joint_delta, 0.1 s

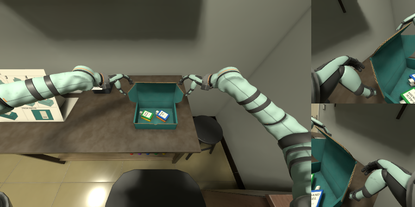R joints 43 54 -26 111 82 -65 54, 533 -145 186, 4 46 -89, 93 31 20, 61, tips 13 3 105, 18 76 106, 3 76 105. L joints 69 73 -66 111 80 -34 58, 537 145 187, 3 -46 -89, -92 33 -20, 60, tips 13 -3 104, 18 -76 105, 3 -75 105. Torso joints 245. Base. Head 0 45. Camera 138 0 564, 62 0 -79, 0 -100 0

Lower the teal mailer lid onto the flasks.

R511487489496497496502501t500500500i500500500m500500500 L506484499496499494501501t500500500i500500500m500500500 B500500500 E500500
